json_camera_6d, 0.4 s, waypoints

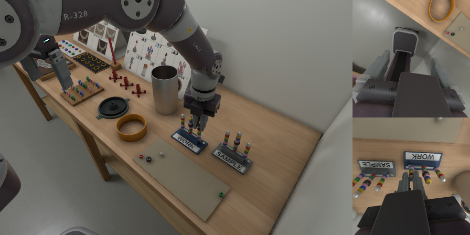R 75 24 670, 1 72 69, -88 -32 35, 12. L -318 -98 531, 1 71 70, 93 26 -27, 94. Base. Camera 592, -1 -71 -70
{"right": {"position": [0.075, 0.024, 0.670], "rotation": [-0.476, 0.614, -0.629, -0.879, -0.324, 0.349], "gripper": 0.012}, "left": {"position": [-0.318, -0.098, 0.531], "rotation": [0.373, -0.651, 0.661, 0.928, 0.256, -0.271], "gripper": 0.094}, "base": [0.000, 0.000, 0.000]}

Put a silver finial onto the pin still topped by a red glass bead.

{"right": {"position": [0.075, 0.023, 0.671], "rotation": [-0.562, 0.581, -0.589, -0.827, -0.384, 0.410], "gripper": 0.009}, "left": {"position": [-0.318, -0.098, 0.532], "rotation": [0.373, -0.651, 0.661, 0.928, 0.256, -0.271], "gripper": 0.094}, "base": [0.000, 0.000, 0.000]}
